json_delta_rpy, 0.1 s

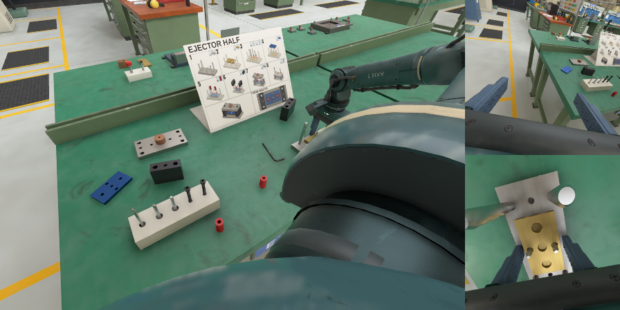R 252 -664 30, 0 0 -100, 98 -20 0, 64. L 278 390 265, 79 -53 -32, -56 -83 0, 110. Base. Head -46 45. Camera 86 -58 497, 49 -50 -71, -72 -70 0

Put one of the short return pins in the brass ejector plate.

{"right": {"position": {"x": 0.0, "y": -0.3, "z": 9.1}}}
